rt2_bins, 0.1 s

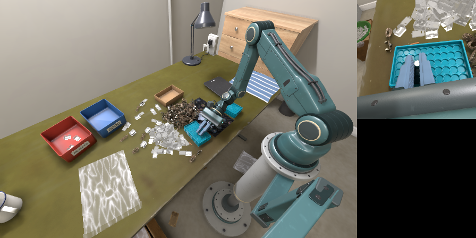R 327 79 774, 0 85 -53, 100 0 0, 10. Camera 78 448 1364, 49 -44 -75, -67 -75 0

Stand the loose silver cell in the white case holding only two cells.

0 129 129 130 128 128 128 236
